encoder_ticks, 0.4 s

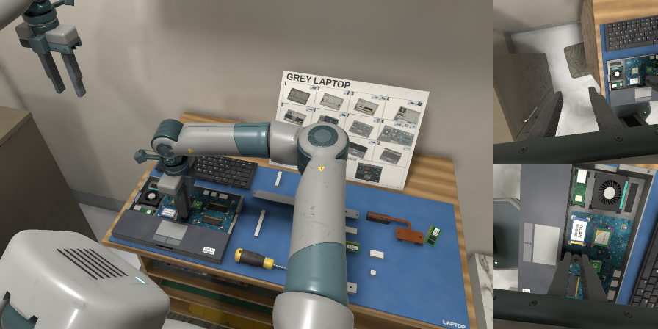R joints 97 11 -97 98 -84 84 7, 553 47 876, 0 0 -100, 98 -18 0, 18. L joints 125 33 -112 60 116 -103 14, 699 337 1154, 0 0 -100, -19 -98 0, 50. Torso joints 608. Base. Camera -56 -180 1696, 69 6 -72, 8 -100 0
3151,2169,948,3159,1090,3001,2127,18,3466,2421,778,2734,3364,879,2205,50,608,0,0,2048

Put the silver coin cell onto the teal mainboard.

3135,2168,937,3159,1074,2989,2134,12,3466,2421,778,2735,3364,879,2205,50,608,0,0,2048
